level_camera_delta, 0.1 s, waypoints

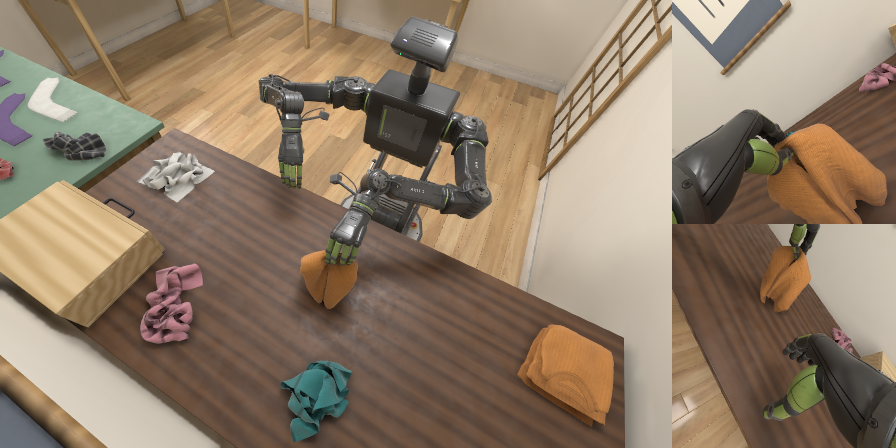R -91 746 706, 0 100 0, 2 0 -100, 86, tips 15 -3 125, 21 97 125, 4 97 125, -12 98 121, -28 97 106. L 28 696 365, -23 88 -42, 43 48 77, 0, tips 19 -45 122, 22 -60 127, 5 -53 125, -12 -47 122, -27 -50 110. Base. Camera 886, 4 83 56, 100 -5 0

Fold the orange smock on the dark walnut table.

R500500500500500500501t500500499i500500500m500500500r500500500l500501500 L506526511492500505500t502467479i497530486m500511494r500500500l500500500 B500500500
